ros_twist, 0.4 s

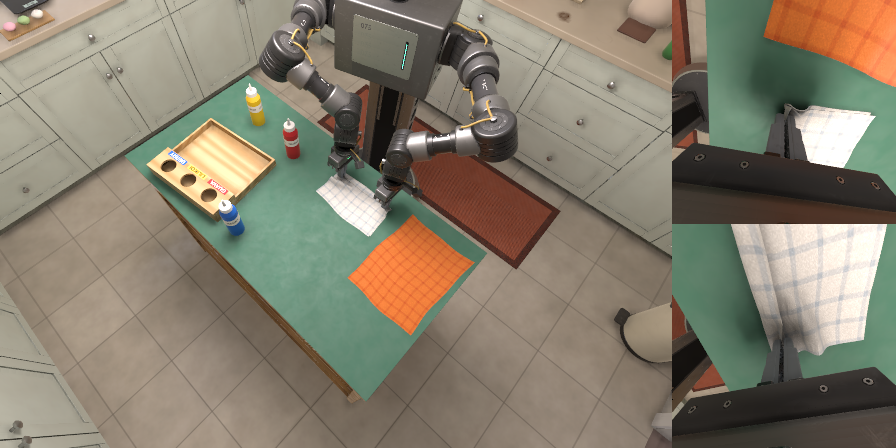R 436 11 17, 6 -2 -100, 96 -26 7, 3. L 484 204 17, 6 -2 -100, 96 -26 7, 3. Base. Camera 1132 336 1093, -41 -21 -89, -46 89 1

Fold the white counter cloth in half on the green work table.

right_twist: {linear: {x: 0.004, y: -0.001, z: 0.103}, angular: {x: -0.07, y: -0.32, z: 0.00}}
right_gripper: {position: 0.000}
left_twist: {linear: {x: 0.008, y: -0.003, z: 0.102}, angular: {x: -0.08, y: -0.30, z: 0.00}}
left_gripper: {position: 0.005}
cmd_vel: {linear: {x: 0.000, y: 0.000}, angular: {z: 0.000}}
